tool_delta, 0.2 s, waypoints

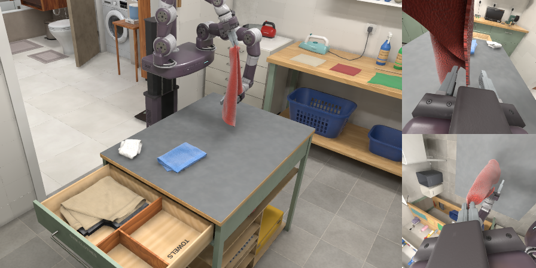R 197 556 1794, 43 89 -13, -86 45 24, 5. L 184 917 1827, -58 28 -77, -80 1 60, 52. Base. Camera 1911, 2 52 85, 100 -4 0

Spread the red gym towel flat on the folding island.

R500500500500500500502 L500500500500500500500 B500500500
